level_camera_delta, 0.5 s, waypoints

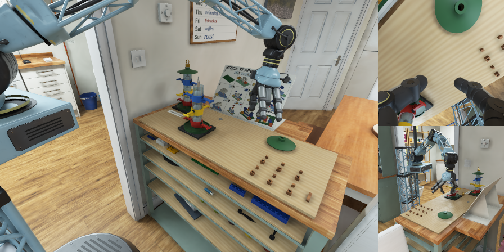R 289 304 713, -15 99 -8, 8 -7 -99, 45, tips 0 -35 176, 30 124 157, 0 33 178, -30 124 157. Camera 471, 0 48 88, 100 -1 0

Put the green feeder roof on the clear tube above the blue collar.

R647559473507440483501t500499500i500499501m500500500r500499500
